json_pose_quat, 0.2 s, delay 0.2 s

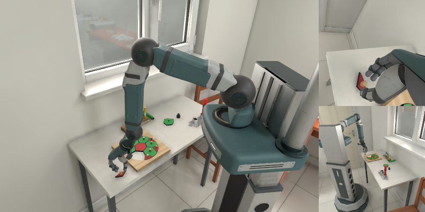R 481 -129 46, -20 7 -98, 93 -32 -21, 26, tips 15 26 124, 24 67 126, 7 68 125. Base. Camera 418 620 859, -13 -84 -52, -99 12 4
{"arm": {"position": [0.481, -0.129, 0.046], "rotation": [0.086, -0.809, -0.578, 0.062], "gripper": 0.026, "thumb": [0.015, 0.026, 0.124], "index": [0.024, 0.067, 0.126], "middle": [0.007, 0.068, 0.125]}, "base": [0.000, 0.000, 0.000]}

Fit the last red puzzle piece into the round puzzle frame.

{"arm": {"position": [0.481, -0.128, 0.032], "gripper": 0.012, "thumb": [0.015, 0.033, 0.124], "index": [0.024, 0.057, 0.126], "middle": [0.007, 0.059, 0.125]}}
